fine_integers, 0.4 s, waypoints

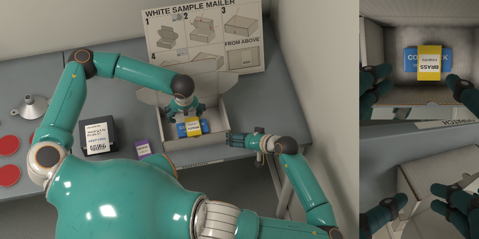R 426 -181 89, 30 73 -62, -62 64 45, 28, tips 0 -23 145, 12 22 146, -12 22 146. L 434 -3 126, 16 7 -98, 44 -90 1, 67, tips 0 43 146, 12 -41 147, -12 -41 147. Base. Camera -427 -372 1659, 47 21 -86, 33 -94 -6
42642,-18051,8872,-6801,23176,9160,2799,0,-2308,14526,1151,2203,14623,-1152,2199,14609,43440,-323,12641,-30175,-7074,-2695,6669,0,4258,14560,1152,-4111,14685,-1151,-4131,14667,0,0,0

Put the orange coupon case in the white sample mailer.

42621,-17977,8904,-6804,23182,9150,2828,0,-2323,14533,1152,2239,14632,-1152,2235,14619,36170,14084,14968,-31073,-2938,-2635,6995,0,4353,14557,1152,-4224,14681,-1152,-4243,14663,-14,4,3
